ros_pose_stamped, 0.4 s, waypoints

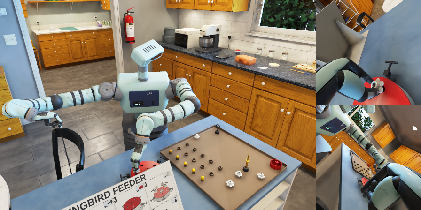R 481 -411 201, 0 43 -90, -1 90 43, 0, tips 18 37 67, 15 40 105, 5 37 63. L 651 -56 74, 1 -1 -100, -94 35 -1, 4, tips 13 -27 105, 13 -50 106, 6 -37 56. Base. Camera 1383 -22 752, -89 8 -45, 9 100 -1
right_pose: {position: {x: 0.4805, y: -0.4113, z: 0.2007}, orientation: {x: 0.003, y: -0.976, z: -0.218, w: 0.001}}
right_gripper: {position: 0.0000}
right_thumb: {thumb_x: 0.0176, thumb_y: 0.0369, thumb_z: 0.0675}
right_index: {index_x: 0.0148, index_y: 0.0402, index_z: 0.1046}
right_middle: {middle_x: 0.0049, middle_y: 0.0366, middle_z: 0.0629}
left_pose: {position: {x: 0.6510, y: -0.0560, z: 0.0736}, orientation: {x: -0.572, y: 0.820, z: -0.005, w: 0.002}}
left_gripper: {position: 0.0042}
left_thumb: {thumb_x: 0.0132, thumb_y: -0.0268, thumb_z: 0.1047}
left_index: {index_x: 0.0135, index_y: -0.0503, index_z: 0.1060}
left_middle: {middle_x: 0.0055, middle_y: -0.0369, middle_z: 0.0557}
base: {forward: 0.0000, left: 0.0000, turn_left: 0.000}

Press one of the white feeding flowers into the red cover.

right_pose: {position: {x: 0.4806, y: -0.4112, z: 0.2007}, orientation: {x: 0.003, y: -0.976, z: -0.218, w: 0.001}}
right_thumb: {thumb_x: 0.0182, thumb_y: 0.0372, thumb_z: 0.0672}
right_index: {index_x: 0.0148, index_y: 0.0400, index_z: 0.1045}
right_middle: {middle_x: 0.0049, middle_y: 0.0366, middle_z: 0.0628}
left_pose: {position: {x: 0.6514, y: -0.0557, z: 0.0657}, orientation: {x: -0.572, y: 0.820, z: -0.010, w: 0.001}}
left_gripper: {position: 0.0000}
left_thumb: {thumb_x: 0.0134, thumb_y: -0.0330, thumb_z: 0.1036}
left_index: {index_x: 0.0136, index_y: -0.0433, index_z: 0.1041}
left_middle: {middle_x: 0.0047, middle_y: -0.0369, middle_z: 0.0553}
